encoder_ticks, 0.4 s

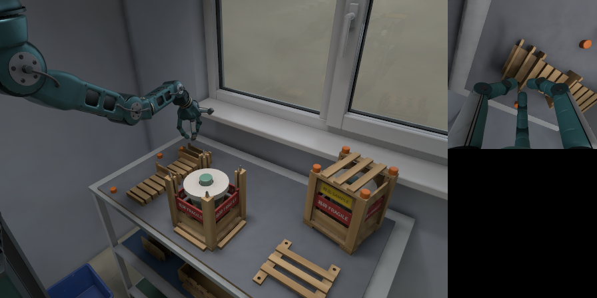R joints -31 47 43 -12 -52 -160, 609 291 149, 0 0 -100, -96 -26 0, 20, tips 0 -19 152, 15 9 152, -15 9 152. Torso joints 787. Base. Camera 92 -703 775, 48 70 -53, 81 -58 -4
1700,2585,2535,1907,1458,223,20,0,-19,152,15,9,152,-15,9,152,787,0,0,2048

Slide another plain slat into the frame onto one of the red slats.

1700,2585,2547,1909,1448,220,21,0,-19,152,16,10,152,-16,9,152,741,0,0,2048
